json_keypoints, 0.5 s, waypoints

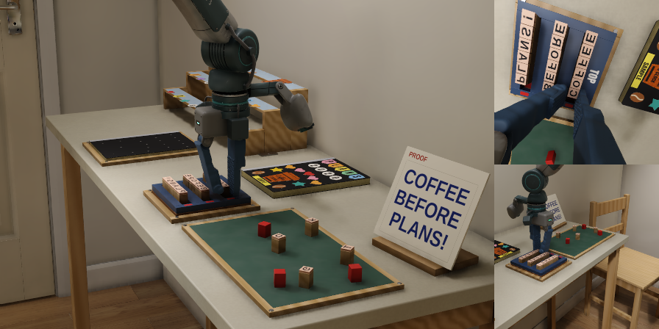R 695 102 28, -1 0 -100, 94 -34 0, 17. Camera -233 -922 502, 66 69 -30, 73 -69 0
{"arm": {"points": [696.1, 101.7, 148.1, 677.8, 107.9, 28.2, 713.0, 95.2, 28.0]}}

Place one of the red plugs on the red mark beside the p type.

{"arm": {"points": [696.8, 98.9, 168.7, 676.8, 105.4, 48.8, 715.4, 91.9, 48.6]}}
